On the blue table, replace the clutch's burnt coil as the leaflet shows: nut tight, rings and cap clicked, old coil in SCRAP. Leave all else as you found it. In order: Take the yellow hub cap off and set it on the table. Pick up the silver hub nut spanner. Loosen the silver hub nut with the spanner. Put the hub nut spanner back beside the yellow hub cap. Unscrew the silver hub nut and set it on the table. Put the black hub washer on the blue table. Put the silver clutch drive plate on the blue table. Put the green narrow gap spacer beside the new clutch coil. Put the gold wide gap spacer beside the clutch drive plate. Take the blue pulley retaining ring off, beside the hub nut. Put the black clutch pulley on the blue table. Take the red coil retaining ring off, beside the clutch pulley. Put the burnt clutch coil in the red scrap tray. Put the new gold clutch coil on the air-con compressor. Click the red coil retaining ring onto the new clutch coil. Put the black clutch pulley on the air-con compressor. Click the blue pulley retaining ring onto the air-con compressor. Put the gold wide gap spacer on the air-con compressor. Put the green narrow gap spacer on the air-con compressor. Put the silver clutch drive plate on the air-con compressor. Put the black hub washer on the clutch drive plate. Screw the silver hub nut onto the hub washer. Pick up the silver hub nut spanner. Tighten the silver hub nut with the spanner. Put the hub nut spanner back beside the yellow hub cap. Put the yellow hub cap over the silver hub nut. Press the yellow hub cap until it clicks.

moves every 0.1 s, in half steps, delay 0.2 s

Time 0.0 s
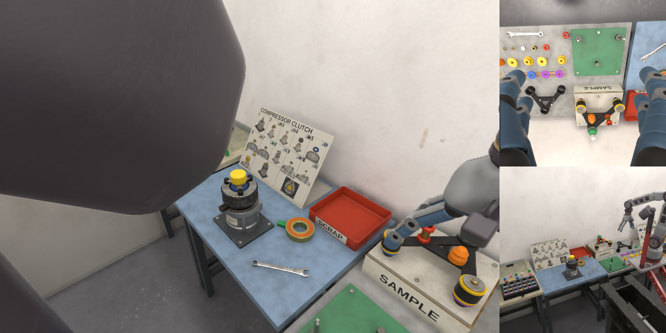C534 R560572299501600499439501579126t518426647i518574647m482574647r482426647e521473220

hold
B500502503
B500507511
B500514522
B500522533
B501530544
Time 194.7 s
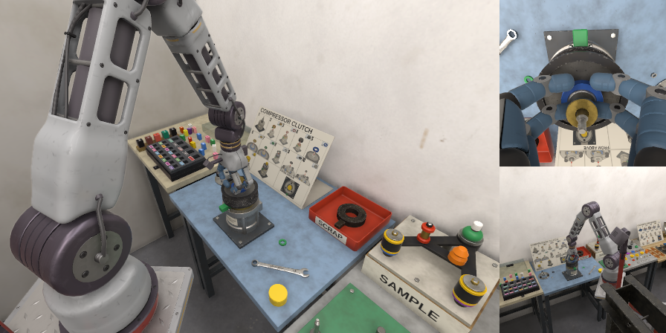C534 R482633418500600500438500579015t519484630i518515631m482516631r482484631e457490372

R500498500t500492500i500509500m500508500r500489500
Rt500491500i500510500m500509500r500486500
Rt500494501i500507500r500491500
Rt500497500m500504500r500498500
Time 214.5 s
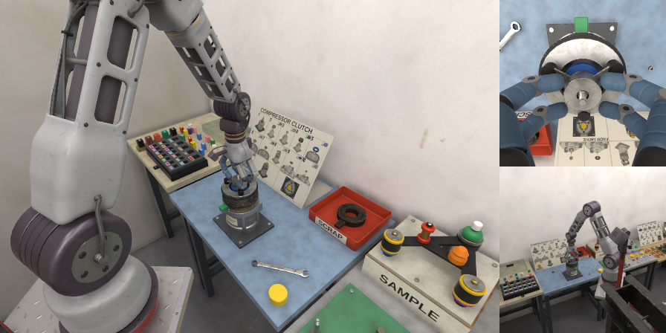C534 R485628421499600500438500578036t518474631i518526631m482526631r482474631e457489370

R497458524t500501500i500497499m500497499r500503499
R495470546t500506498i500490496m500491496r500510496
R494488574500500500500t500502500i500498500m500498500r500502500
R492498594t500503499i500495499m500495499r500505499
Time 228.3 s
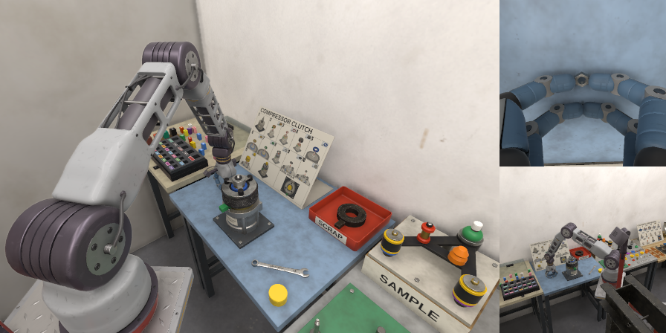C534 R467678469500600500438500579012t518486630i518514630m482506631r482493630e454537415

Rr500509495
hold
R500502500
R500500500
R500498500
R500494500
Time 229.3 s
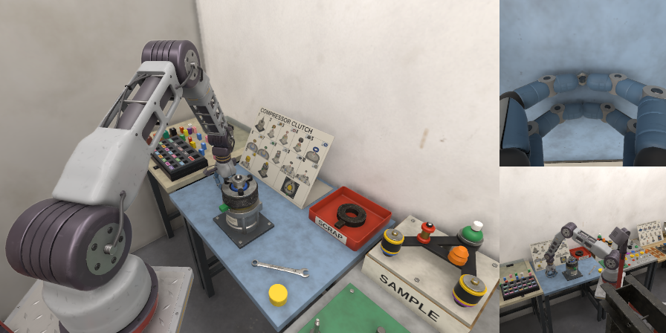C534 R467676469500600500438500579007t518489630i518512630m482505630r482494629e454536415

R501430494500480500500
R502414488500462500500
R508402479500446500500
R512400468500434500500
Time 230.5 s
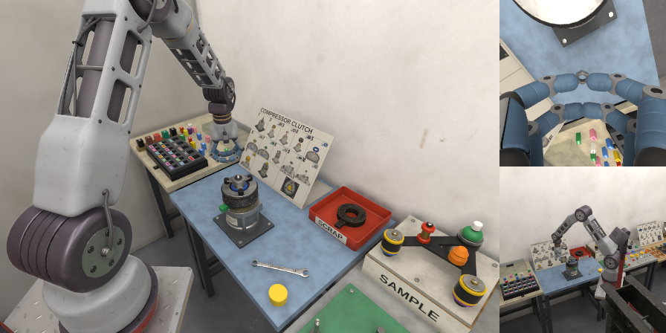C534 R474625448500600501404500471007t518489630i518512630m482505630r482494629e451497385

R525492413498438500500
R522502427500450500500
R514504448500470500500
R509504465
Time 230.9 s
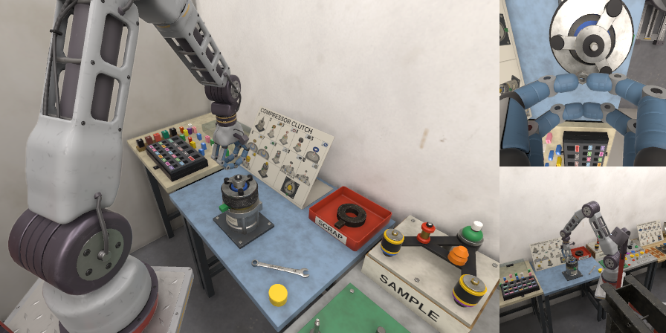C534 R480620430500600500429500430007t518489630i518512630m482505630r482494629e452488371

R505502483
hold
hold
hold
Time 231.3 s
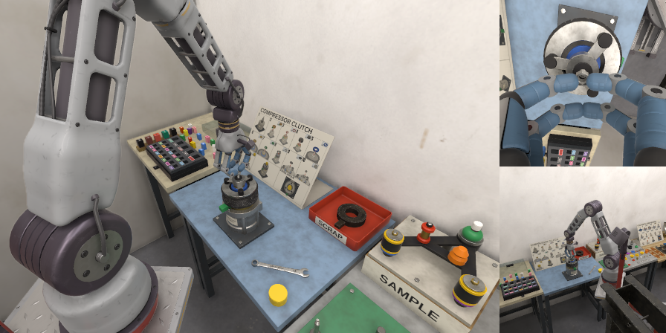C534 R482621423500600500436500423007t518489630i518512630m482505630r482494629e453486367

R498508500
R498514502
R498516502
R498514500
hold
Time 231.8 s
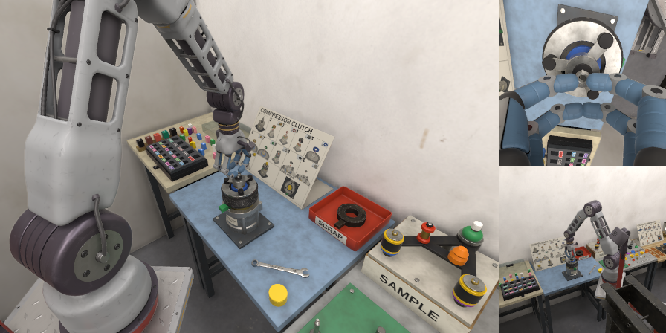C534 R481623424500600500435500424007t518489630i518512630m482505630r482494629e453487368

hold
R502504500500514500500
R506504503500530500500
R509504504500556500500
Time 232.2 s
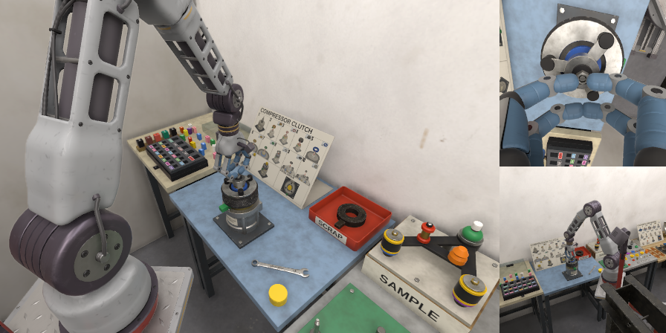C534 R481623424500600500435500424007t518489630i518512630m482505630r482494629e454487369

R513504505500582502500
R517504505500604502500
R520504502500616502500
R519504498500622500500
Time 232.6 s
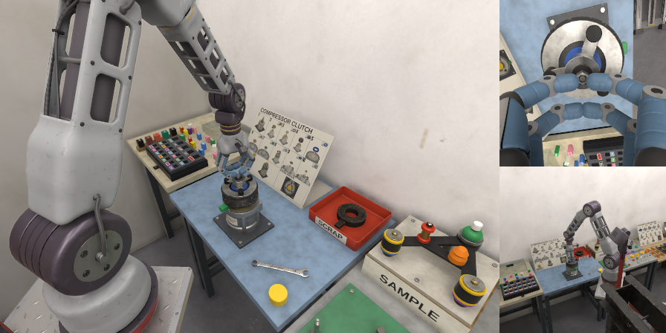C534 R483624425500600500408500461007t518489630i518512630m482505630r482494629e454488370

R520504494500624500500
R516504489500624500500
R515504487500622500500
R511504484500622500500
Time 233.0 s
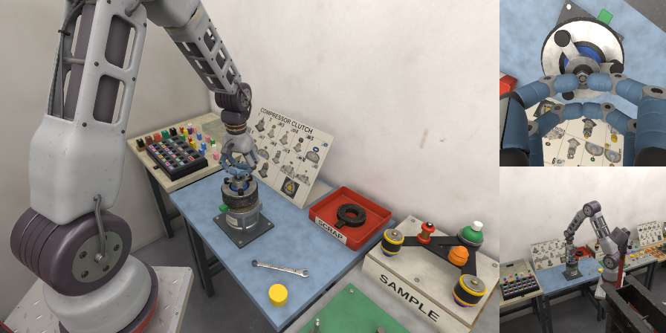C534 R487624425500600500411500545007t518489630i518512630m482505630r482494629e456489370

R508504481500624500500
R504506480502624500500
R500506480500624500500
R494504480500624500500
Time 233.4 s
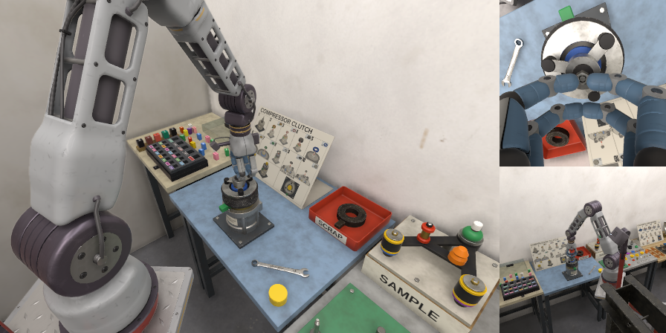C534 R490624421500600500478500598007t518489630i518512630m482505630r482494629e458488369

R491504484500622500500
R487504485500622500500
R484504489500624500500
R481504492500624500500
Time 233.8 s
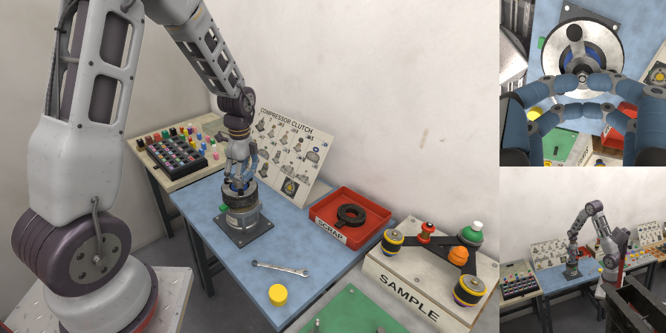C534 R489624417500600500561500579007t518489630i518512630m482505630r482494629e457487366

R480504498500622500500
R481504502498622502500
R480506506500624502500
R482506511500624500500
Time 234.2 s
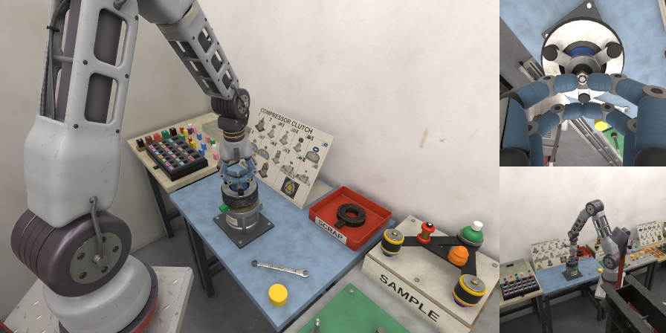C534 R485624415500600500600500504007t518489630i518512630m482505630r482494629e455486365

R485504513498622500500
R488504518498622502500
R492504519500624502500t500505497i500492496m500492496r500508496
R496504520500622500500t500502499i500497499m500497499r500503499
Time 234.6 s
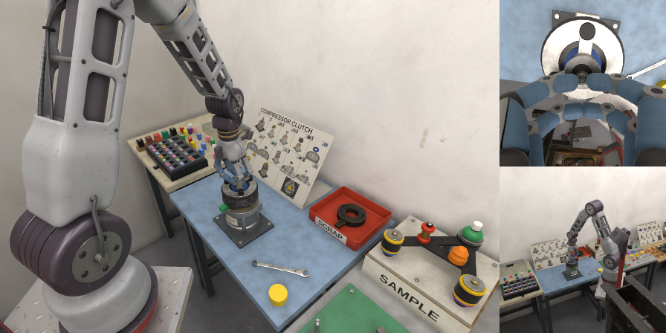C534 R481624417500600500567500426007t518489630i518512630m482505630r482494629e454486365

R500506520500614500500t500499500i500501500m500501500r500499500
R503504517500592502500
R502504511500568502500t500498500i500501500
R501502506500538500500i500501500m500501499r500499499
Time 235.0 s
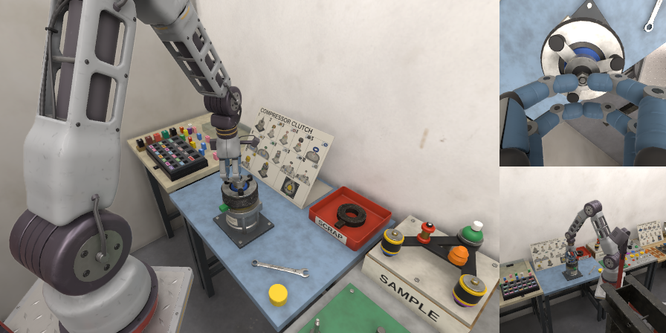C534 R481624421501600500490500400008t518488630i518513630m482506630r482493630e453487368

R500500502500514500500t500496500i500503500m500503499r500497499
R500500500t500493501i500507500m500508500r500492500
Rt500495501i500507501m500510501r500491501
Rt500499501i500503501
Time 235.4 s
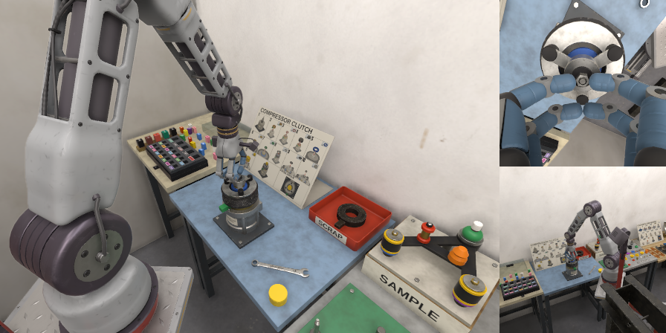C534 R481624422500600500467500406014t518485630i518515630m482508629r482491629e454487369

R500500500500498500500i500499501
R500500498500486500500
R499500496500470500500i500498500
R500500492500444500500
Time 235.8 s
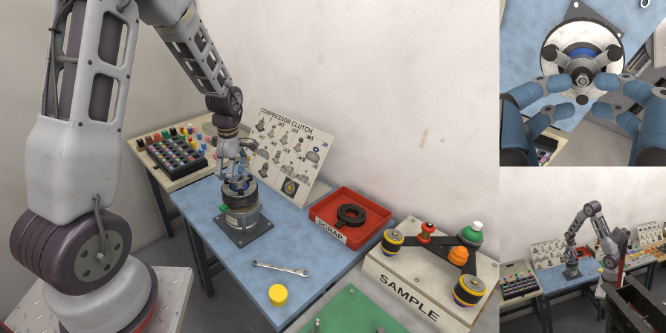C534 R481625422500600500468500405021t518482631i518519631m482517630r482483630e454487369

R498500487500418500500
R501500484500398500500
R505500483500386500500
R509500483500380500500
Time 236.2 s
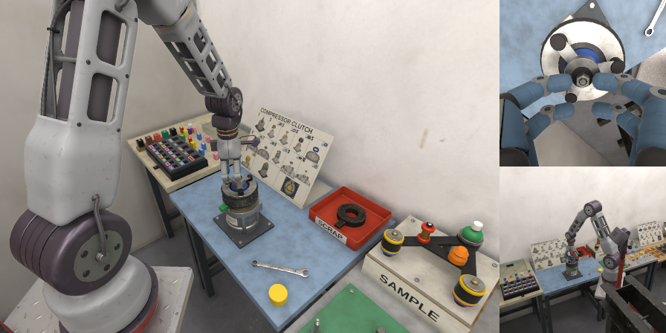C534 R480625420500600500514500401019t518482631i518518631m482518630r482482630e454487368

R511500486500378498500
R514500491500378498500
R518500493500378500500
R519500496500378500500
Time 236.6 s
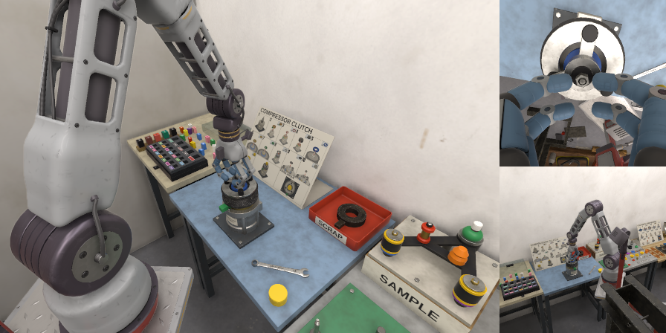C534 R482624417500600500585500447019t518482631i518518631m482518630r482482630e454486366

R518500500500378500500
R517500505500378500500
R517500509500378500500
R514500511500378500500
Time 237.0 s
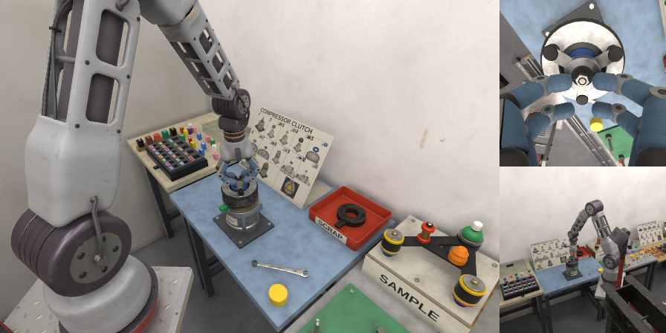C534 R486624416500600500595500531019t518482631i518518631m482518630r482482630e456486366

R511500514500378500500
R509500516500378500500
R504500519500378498500
R499500518500378500500
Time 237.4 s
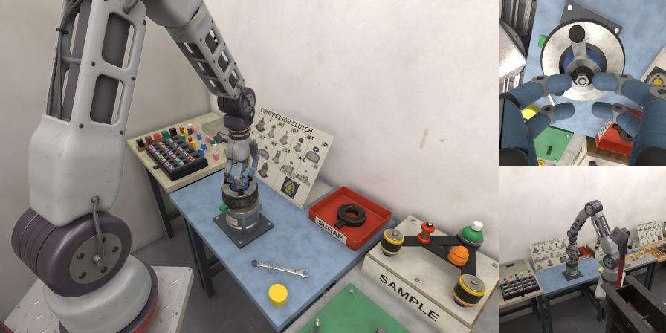C534 R489624419500600500536500593019t518482631i518518631m482518630r482482630e458488367

R497500518500380500500
R493500517502380500500
R489500514502378500500
R486500511500378500500
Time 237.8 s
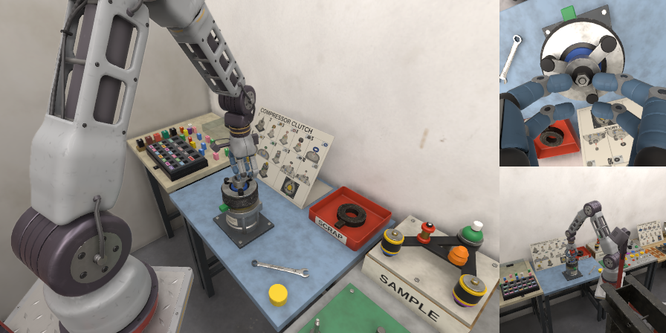C534 R489624422500600500452500588019t518482631i518518631m482518630r482482630e458489369

R484500509500378498500
R483500505500378498500
R482500500500378500500
R482500497500380500500
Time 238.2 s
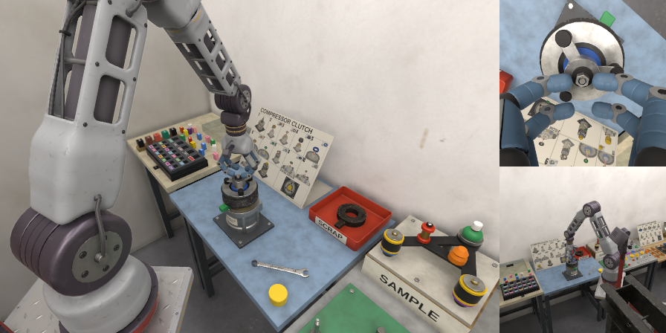C534 R486624425500600500402500518019t518482631i518518631m482518630r482482630e457489370

R483500495500388500500t500502500i500498500m500498500r500501500
R487500493500410500500t500505500i500495500m500495500r500505500
R493500495500434500500i500495500
R497500495500464500500t500504500i500495500m500495500r500505500
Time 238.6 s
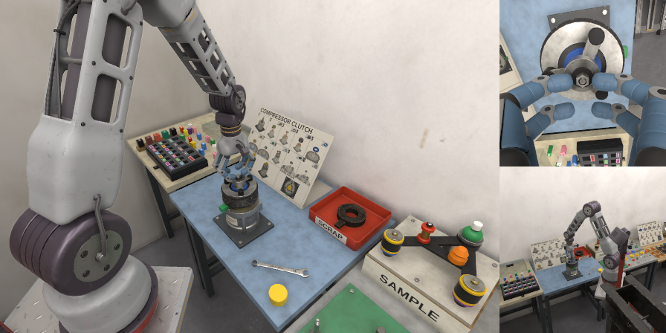C534 R482624424500600500420500440017t518483631i518517631m482517630r482483630e455488370

Rt500503500i500499500m500495500r500505500
Rt500498499m500495500r500505500
Rt500498499m500495500r500505500
Rm500495500r500505500
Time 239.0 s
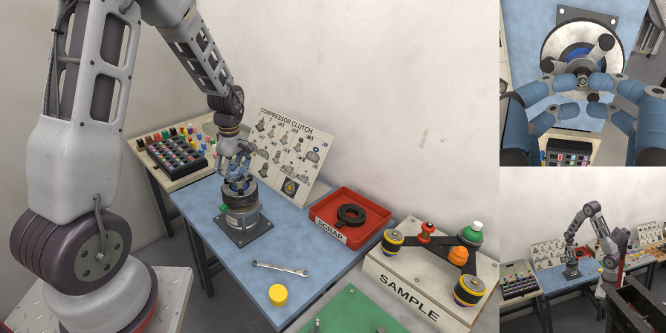C534 R482624423500600500435500424010t518487631i518514631m482511631r482489630e454488370

Rt500501500i500499499m500498500r500502500
Rt500504499i500493497m500496497r500504497
Rt500508496i500488493m500491493r500509493
R502500500500502500500t500509495i500485491m500487491r500512491
R502500502500512500500m500488492
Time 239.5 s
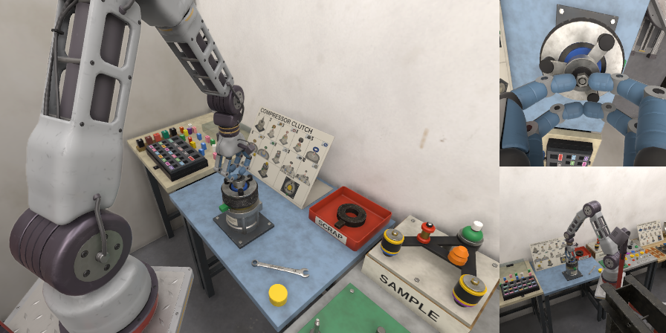C534 R482624423500600500435500424010t518487630i518513631m482507631r482493630e454488370

R503500505500528500500t500509495i500484492m500487493r500513493
R507500505500556500500m500488493r500512493
R513500507500582500500t500509495
R515502507500602500500i500485491
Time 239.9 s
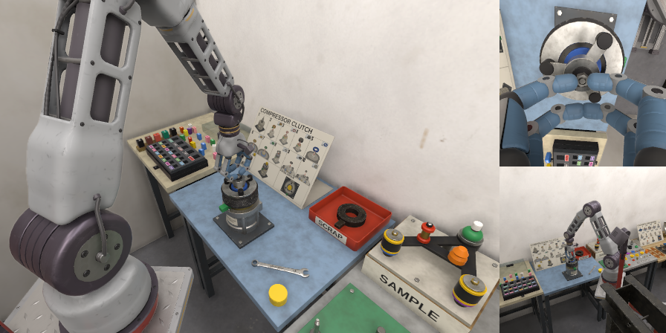C534 R482624424500600500428500430008t518488630i518513630m482505629r482494629e454488370

R517502505500614500500
R518502501500620500500
R519502498500622500500
R518502493502622500500
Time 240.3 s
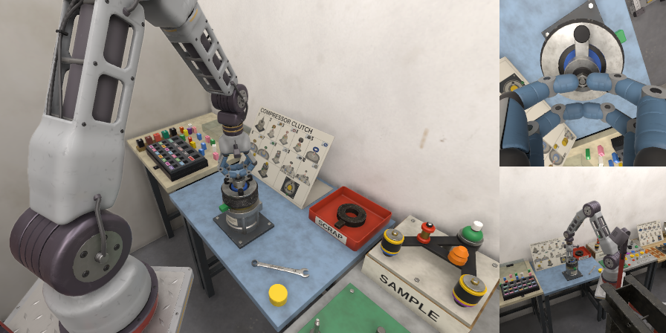C534 R485624425500600500400500492007t518489630i518512631m482505629r482495629e456489370

R516502489502622500500
R513502486500622500500
R509502485500622500500
R505502483500622500500
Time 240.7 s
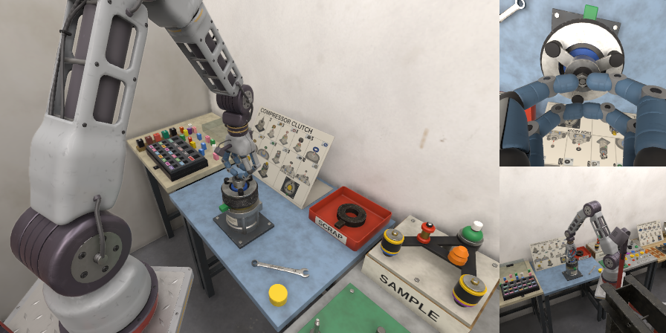C534 R488624423500600500431500572007t518489630i518512631m482505629r482495629e457489370

R501502482500622500500
R498502481500620502500
R493502482500620500500
R491502486500622500500
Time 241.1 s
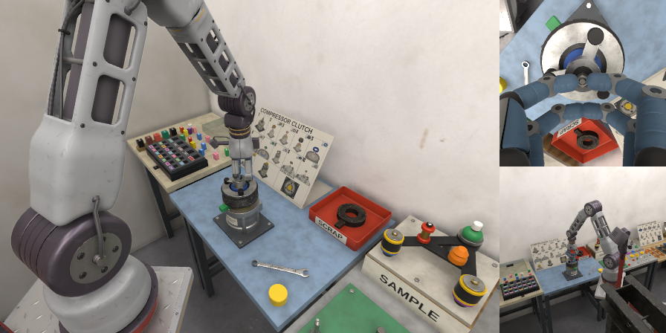C534 R489624420500600500512500599007t518488630i518512631m482505629r482495629e458488368

R486502487500622500500
R483502491500622502500
R483502495500622502500
R482502499498622500500
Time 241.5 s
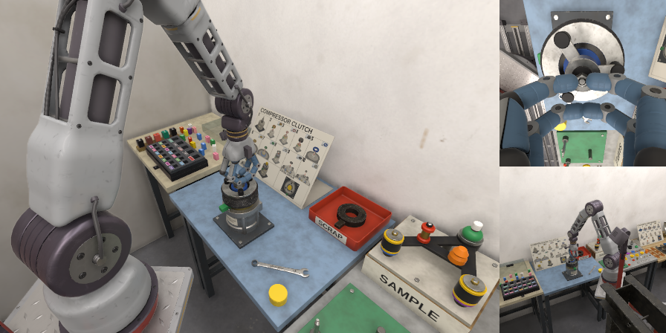C534 R487624417500600500584500555007t518488630i518512631m482505629r482495629e457487366

R481502502498622500500
R482502507500622500500
R484502511500622502500
R487502514500622502500
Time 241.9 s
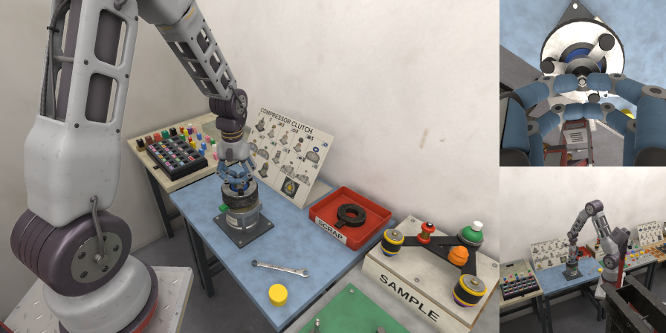C534 R484624416500600500596500470007t518488630i518512631m482505629r482495629e455486366

R491502517500620500500t500506497i500488493m500491495r500509495
R495502517500618500500t500502499i500496498m500497498r500503498
R497502518500614502500t500499500i500501500m500500501r500500501
R499502516500592502500m500501500r500499500
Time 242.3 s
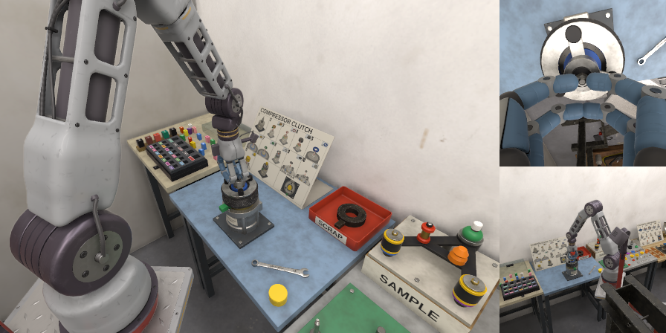C534 R481624419500600500538500408007t518488630i518512631m482505629r482495629e453486367

R502502511500566500500t500499500i500501500
R501502506500536500500t500498500i500501500m500501499r500499499
Rt500496500i500503500m500502499r500498499
Rt500493500i500507500m500508500r500492500
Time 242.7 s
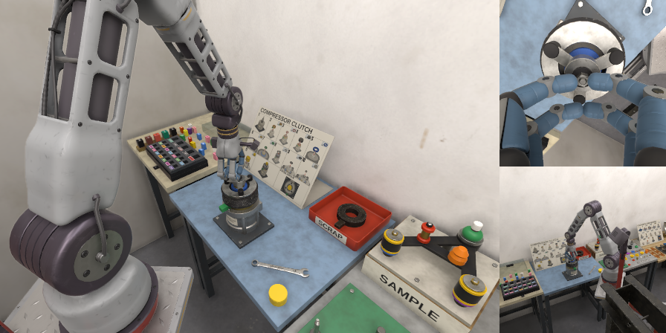C534 R481625422500600500473500404010t518487630i518513631m482507630r482493630e454487369

Rt500495501i500507500m500510501r500491501
Rt500499501i500503500
R500500498500498500500i500499500r500496501
R500500498500486500500
